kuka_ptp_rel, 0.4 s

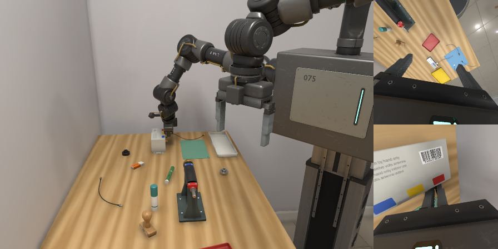R joints 31 104 -92 96 -49 -19 -52, 51 -791 53, -35 -40 -85, -55 -65 53, 8. L joints 138 -12 -115 87 -55 49 -166, 452 -74 386, 0 0 -100, 0 100 0, 110. Torso joints 761. Base. Camera 964 262 635, -66 -66 -36, -71 71 0

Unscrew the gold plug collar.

R: PTP_REL {A1 8.67, A2 2.36, A3 -20.63, A4 -20.11, A5 28.34, A6 48.17, A7 -10.17}
R: GRIP(19.2)
L: PTP_REL {A1 -0.11, A2 -0.27, A3 -0.33, A4 -0.59, A5 0.02, A6 0.31, A7 -0.36}
